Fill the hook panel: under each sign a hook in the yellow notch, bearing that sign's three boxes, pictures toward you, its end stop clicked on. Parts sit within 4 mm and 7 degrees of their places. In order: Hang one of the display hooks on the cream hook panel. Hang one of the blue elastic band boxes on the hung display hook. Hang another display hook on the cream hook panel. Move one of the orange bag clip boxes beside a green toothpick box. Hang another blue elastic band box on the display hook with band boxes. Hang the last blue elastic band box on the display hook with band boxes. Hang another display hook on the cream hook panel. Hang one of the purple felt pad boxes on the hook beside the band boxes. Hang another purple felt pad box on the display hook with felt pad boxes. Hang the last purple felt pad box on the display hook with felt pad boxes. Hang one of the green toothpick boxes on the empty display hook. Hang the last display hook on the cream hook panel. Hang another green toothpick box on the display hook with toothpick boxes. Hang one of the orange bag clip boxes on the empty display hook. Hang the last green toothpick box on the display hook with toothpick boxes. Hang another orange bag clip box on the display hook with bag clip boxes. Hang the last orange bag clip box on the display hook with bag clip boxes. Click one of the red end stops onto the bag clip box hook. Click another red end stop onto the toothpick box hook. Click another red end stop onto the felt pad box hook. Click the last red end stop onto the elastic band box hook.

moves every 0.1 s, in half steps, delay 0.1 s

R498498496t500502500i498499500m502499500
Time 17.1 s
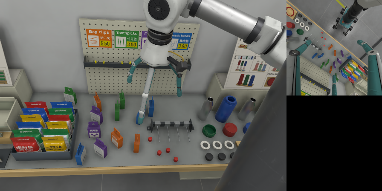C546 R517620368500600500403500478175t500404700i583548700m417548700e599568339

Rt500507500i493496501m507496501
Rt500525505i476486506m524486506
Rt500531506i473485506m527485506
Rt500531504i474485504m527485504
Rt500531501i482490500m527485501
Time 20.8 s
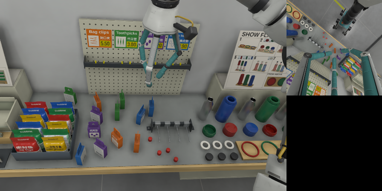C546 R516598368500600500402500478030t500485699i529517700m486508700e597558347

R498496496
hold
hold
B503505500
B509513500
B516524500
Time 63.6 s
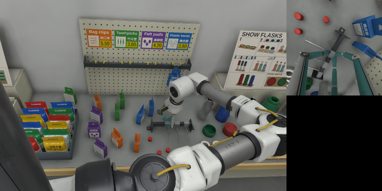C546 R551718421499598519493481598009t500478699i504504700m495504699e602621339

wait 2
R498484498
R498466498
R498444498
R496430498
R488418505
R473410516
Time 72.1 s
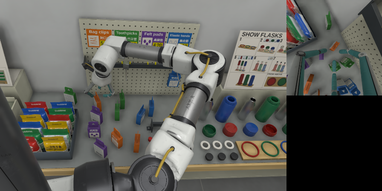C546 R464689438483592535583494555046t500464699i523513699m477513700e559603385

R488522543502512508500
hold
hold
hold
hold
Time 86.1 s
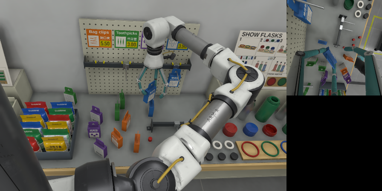C546 R529671427508599491470494405068t500461700i540523699m469517700e581601367

R605490506498572500500
R613500510498574498500
R609514518498570498500
R596528529498560496500
R570532530498544498500
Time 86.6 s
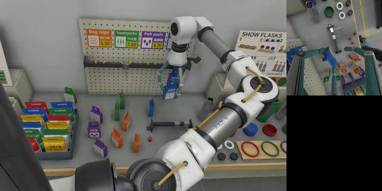C546 R551670430502599487427493432068t500461700i540523699m469517700e589603360

R543528526498528498500
R521516515500514498500
R506506506
hold
hold
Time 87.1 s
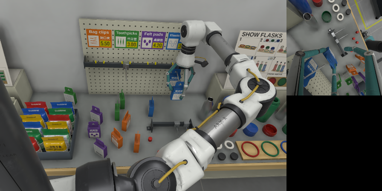C546 R559676434501599486416493446068t500461700i540523699m469517700e589606360

hold
R496496508500500500500
R497494520498502498500
R496494532
R494494542
R493496554
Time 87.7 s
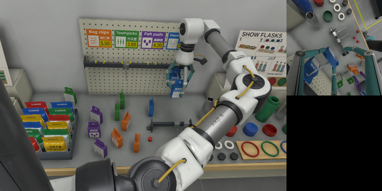C546 R558675438502599484416493446068t500461700i540523699m469517700e586605363

R494496566500500500500
R494496564
R493498552
R496500530
R499502510
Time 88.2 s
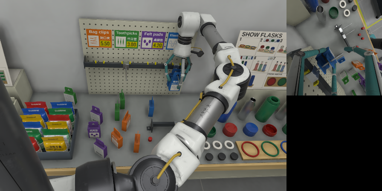C546 R557675451501599483416492446068t500461700i540523699m469517700e575604374

R500502500
hold
R498498496
hold
hold
hold
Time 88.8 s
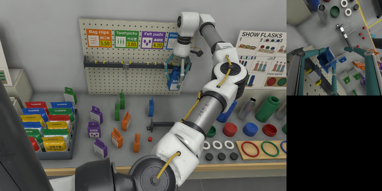C546 R557676452502599484416493446068t500461700i540523699m469517700e574605375

Rt500493500m493504500
Rt500492501m493504501
Rt500492501m493504501
Rt500495499m495503500
Rt500499499
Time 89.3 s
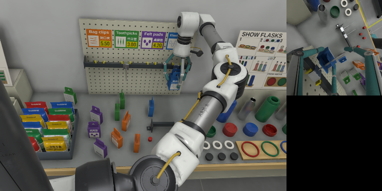C546 R557676452502599484416493446079t500452701i540523699m462521701e574605375

Rt500501499m498502499
hold
hold
Rt500501500
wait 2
R501488474
R501480450
R502468420502496500500e559488445
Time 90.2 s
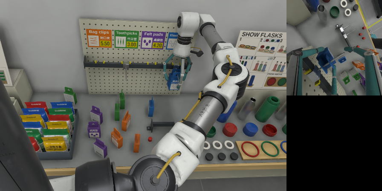C546 R558675450502599484416493446081t500453700i540523699m459523700e574605374

R497464404504488500500
R483468403506474498500
R465476410510462495500
R444484431512452493500
R427490452512448491500
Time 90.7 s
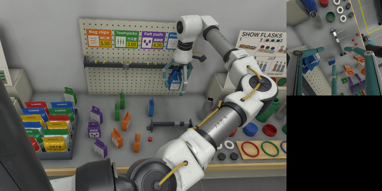C546 R555670433506599490425498434081t500453700i540523699m459524700e588603360

R408496471511448489500
R395504486509452489500
R396522502506466494500e462488542
R411540519e457494548
R434566538500494500500e455504551
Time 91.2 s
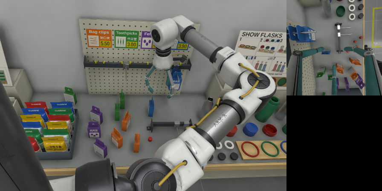C546 R536671429514599501451507413081t500453700i540523699m459524700e586601362

R455582553e453516553
R469594558e457526548
R475592559e458530544
R481576547
R486554533
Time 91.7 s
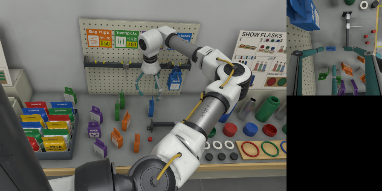C546 R528689441514599500452507412081t500453700i540523699m459524700e576604373

R491528517
hold
hold
hold
hold
R500522498
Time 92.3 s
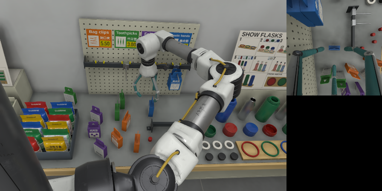C546 R526695444514599500452507412081t500453700i540523699m459524700e572606376

R500550498
R500580498
R500592498
R498582498
R498564496
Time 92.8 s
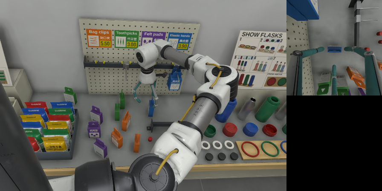C546 R527708444514599500452507412081t500453700i540523699m459524700e571611378

R498536498
hold
hold
hold
hold
Rt500507500i495497500
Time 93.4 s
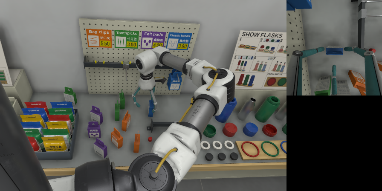C546 R526715445514599501452507412081t500453700i540523699m459524700e571615379

hold
Rt500507500i495497500
Ri495497500
Ri495497500
Ri495497500
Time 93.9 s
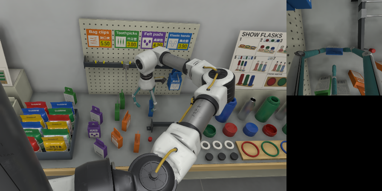C546 R526715445514599501452507412070t500461700i534520699m459524700e571615379

Rt500502499i495497500
hold
Rt500503499
hold
Rt500504500
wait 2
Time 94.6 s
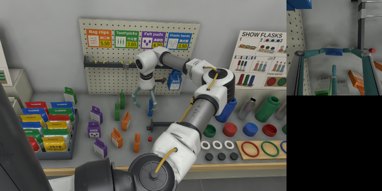C546 R526715445514599500452507412068t500462700i531520700m459524700e571615379

hold
R500472496
R500442496
R500404498
R498382496e509452485
R500370492500492500500
R501368486500482502500
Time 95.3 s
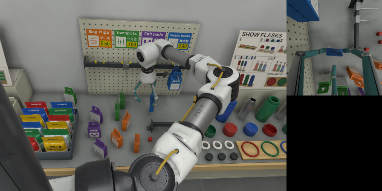C546 R527702444514599501452507412068t500462700i531520700m459524700e572610377

R510378467498460502500
R517392451496438504500
R523412439496422504500
R528430434496414504500
R539444438498412502500e562506432
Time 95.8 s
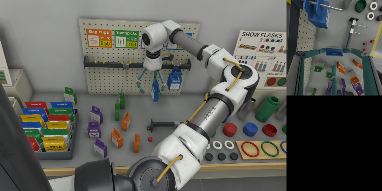C546 R529678438511599504482506402068t500462700i531520700m459524700e580602368

R551456447500412502500e562512428
R564466462500412502500
R575478476502412502500
R582490491502414500500
R586502501504414498500
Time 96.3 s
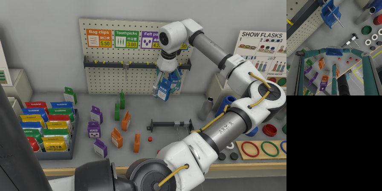C546 R540669429504599509545506411068t500462700i531520700m459524700e593605354

R585518511504418498500
R577532522506424498500
R559536525506442498500
R539532522506460496500
R519520513504478498500
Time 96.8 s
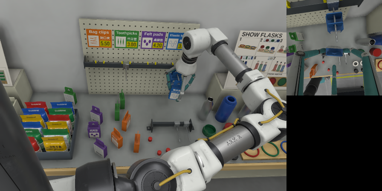C546 R557674432498599513586508449068t500462700i531520700m459524700e600612344

hold
hold
hold
hold
R494496508500498498500
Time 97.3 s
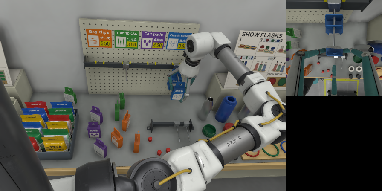C546 R560677434498599514590508458068t500462700i531520700m459524700e600613344

R493496520498496496500
R492496535
R492496544e474480541
R495496546500498500500
R494496544
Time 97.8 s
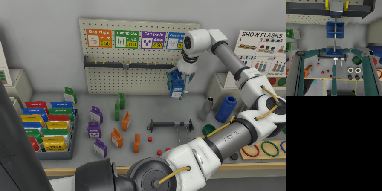C546 R559677439499599513591506459068t500462700i531520700m459524700e597611349

R496500528
R497504514
R498502502
R500500498
hold
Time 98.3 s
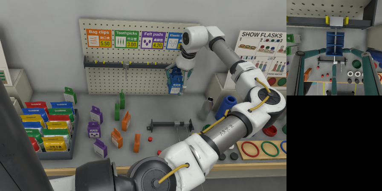C546 R558677445499599513592506460068t500462700i531520700m459524700e594609353

hold
hold
Rt500492501i507504501m506496500
hold
Rt500492501i507504501m506497500
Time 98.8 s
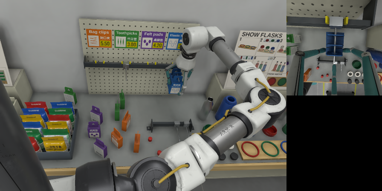C546 R558678445499599513592506460071t500458700i534522701m462522700e594609353

Rt500495500i505502500m506497500
Rt500496499i504501499m506497500
Rt500497499i503501499m505497500
Rt500497499i503501499m504498500
Ri503501499
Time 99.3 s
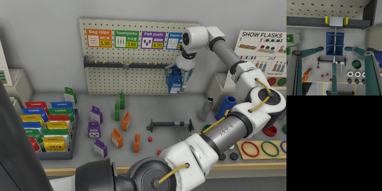C546 R558678445499599513592506460075t500450700i542525700m471517700e594609353

hold
hold
R501484474t500503500i498498500m503498500
R503474448500504500500t500509500i492495500m505497500
R508474421500526504500t500512500i490494500m505497500
R511484409500550508500t500512500i490494500m505497500
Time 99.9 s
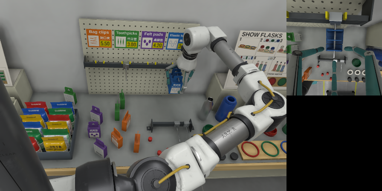C546 R559675441499599513591506459065t500455699i539522699m476514700e596609351

R513500413499572510500t500512500i490494500
R514514423499584510500t500512500i489494500
R517526437499588512500t500512500i489494500
R519534451499590512500t500503499i496498499m504498498
R520542465499588514500t500506498i491495497m510494496
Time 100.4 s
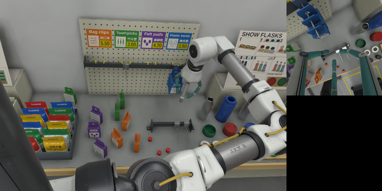C546 R562677425499599514556512418036t500475699i523513700m480512700e603616337

R521544477499588512500t500501500i499499500m500499500
R521548487499588512500t500506499i494496499m503498499
R522548493501590512500t500499501i502501501m494504502
R522552497501590512500t500499501i501501501
R522552499501590514500
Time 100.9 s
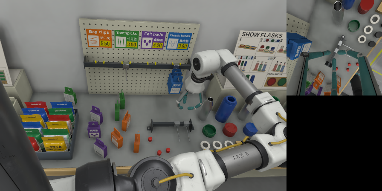C546 R567688421499599514493514401029t500478699i518510698m483510698e606620330

R524556499501588514500i501501501
R526558501501588514500
R526560503501584512500
R526560507501578512500
R523552509500562508500
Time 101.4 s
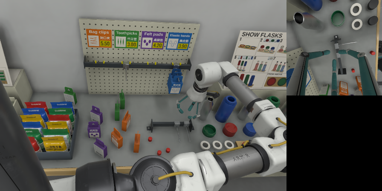C546 R573701422499599515434511425033t500477699i520512700m480512699e606621328

R517540509500544506500
R508522506500524504500
hold
R500500498
hold
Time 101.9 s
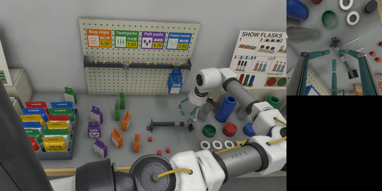C546 R576708424499599515417508444033t500477699i520512700m480512699e606622329

hold
Rt500505501i505503500m504497501
hold
Rt500506500i505503500m505497500
Rt500504499i505503500
hold
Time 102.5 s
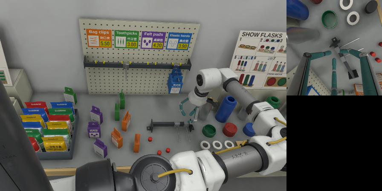C546 R576708424499599515417508444030t500483700i526515700m485508700e606622329

Rm501499500
hold
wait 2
R498520498
R498542498500502500500
R498556496
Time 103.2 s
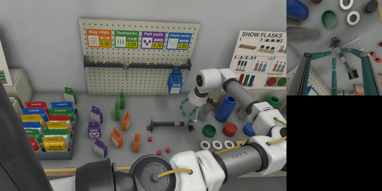C546 R576709424499599515417508444030t500484699i529517700m486507700e606622329

R498552496
R498532494
hold
R498502496
hold
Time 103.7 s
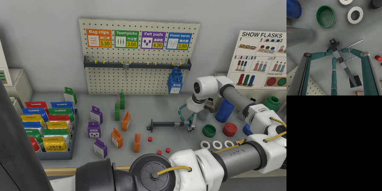C546 R576718423499599515417507445030t500484699i529517700m486507700e605622331

hold
Rt500505500i495497500m505498500
hold
Rt500505500i495497500m505497500
Rt500505500i495497500m505497500
Rt500505500i495497500m505497500
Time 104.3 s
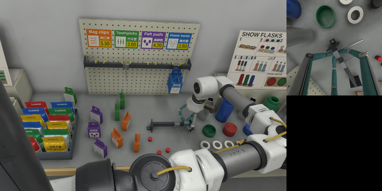C546 R576718423499599515417507445018t500490699i524514700m491505700e606622331

Rt500505500i495497500m505497500
Rt500505500i499500500
Rt500505498i493496498m508496497
Rt500510495i486492495m514493493
Rt500514493i481489493m518490490
Rt500511495i484491494m515492492
Rt500508497i488493496m512494494
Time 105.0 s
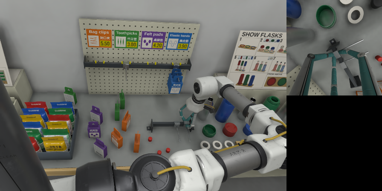C546 R576718423499599515417507445009t500494699i520512699m496502699e605622331

R498484496
R498464496
R498440498t500510496i487492496m513494494
R496424500t500509497i487493496m512494495
R484412509
R471402520t500510496i485491495m514493493
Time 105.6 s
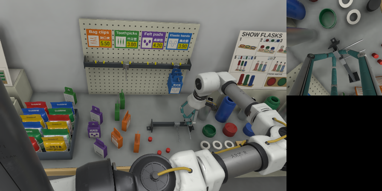C546 R576711423499599515417508445009t500494699i520512699m496502699e606622329

R449392527t500511496i484490495m515492493
R427384526498500498500t500510496i486491495m514493493
R407384519t500508497i487492496m512494495
R392388508496500498500
R384394502e467462562
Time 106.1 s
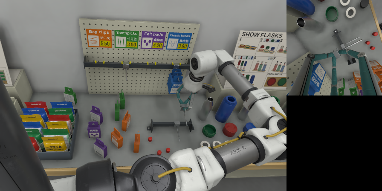C546 R565689428499599515417508445009t500495699i520512699m496502699e603618337

R382398505496500500500e462458570
R385402520e452448577
R390408544496500500500
R404418575
R420432605496500500500
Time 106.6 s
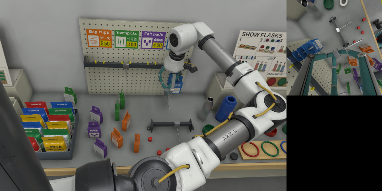C546 R541668432500599513417507445009t500495699i520512699m496502699e594609353

R437448620
R451460625
R462470610500500500500t500510496i485491495m514493494
R475478584t500511496i484490495m515492493
R485484551t500512495i482489494m517491492
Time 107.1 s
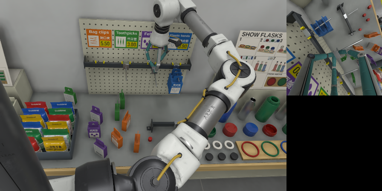C546 R528657456499600510417505445009t500495699i520512699m496502699e574600374

hold
R498494506t500508497i487493496m512494495
hold
hold
hold
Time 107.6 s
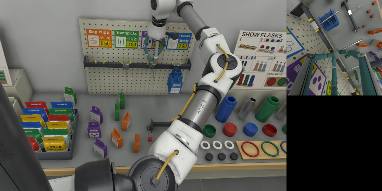C546 R526655463499599510417505445009t500495698i520512699m496502699e568599378

R498500502
R501504510500502500500
R499506518
R497504520
R495502518
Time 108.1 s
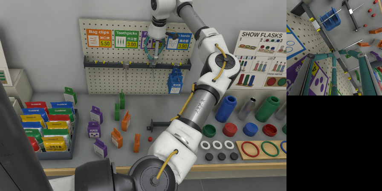C546 R526657466499599510416505445009t500495698i520512699m496502699e567600379

R497498514
R499498512
R496496508
R496498504
Ri487492496
